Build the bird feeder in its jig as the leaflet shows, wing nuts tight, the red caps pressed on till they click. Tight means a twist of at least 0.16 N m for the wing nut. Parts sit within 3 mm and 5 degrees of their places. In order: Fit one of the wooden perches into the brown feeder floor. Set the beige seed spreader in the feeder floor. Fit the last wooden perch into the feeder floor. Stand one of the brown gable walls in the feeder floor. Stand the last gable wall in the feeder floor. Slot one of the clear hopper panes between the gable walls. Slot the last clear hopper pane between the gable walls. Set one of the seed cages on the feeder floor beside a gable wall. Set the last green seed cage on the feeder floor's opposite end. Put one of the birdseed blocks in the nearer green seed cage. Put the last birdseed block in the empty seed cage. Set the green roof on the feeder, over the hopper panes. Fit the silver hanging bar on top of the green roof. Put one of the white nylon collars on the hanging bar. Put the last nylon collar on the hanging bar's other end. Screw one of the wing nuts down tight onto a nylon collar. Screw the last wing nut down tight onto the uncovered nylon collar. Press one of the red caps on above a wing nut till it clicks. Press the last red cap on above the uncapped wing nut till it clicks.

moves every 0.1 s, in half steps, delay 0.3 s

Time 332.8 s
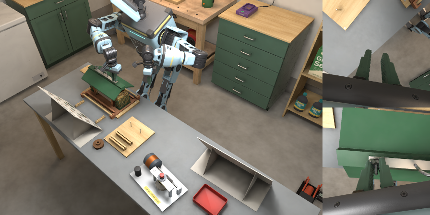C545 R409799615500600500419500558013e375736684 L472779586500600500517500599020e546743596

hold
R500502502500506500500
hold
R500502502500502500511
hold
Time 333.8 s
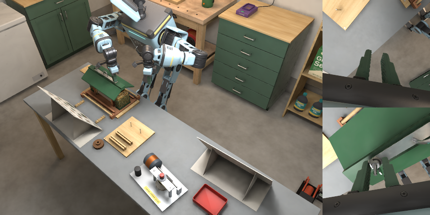C545 R409799616500600500455500589024e376734684 L472779586500600500517500599020e546743596

R500444502
R498424504
R492420512500504500500
R470448540500512500500
R449488571500520500500
R437512585502526500500
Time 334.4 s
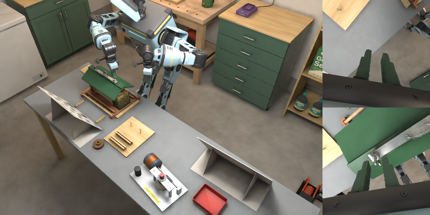C545 R408784617499600500456500590024e377727687 L472779586500600500517500599020e546743596

R437518587502526498500
R439520587500526498500
R437522587500526500500e439490583
R437522585502526500500
R439522585502524500500
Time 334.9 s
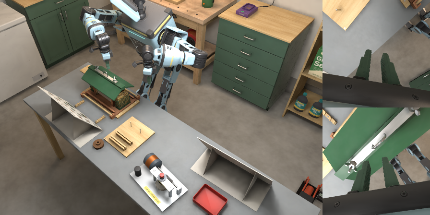C545 R394785636500600500474500597024e357722706 L472779586500600500517500599020e546743596

R439526585502524500500
R439530585502526500500
R441538581500524500500
R443544579500522500500e469522586
R445552577502522500500e475524580
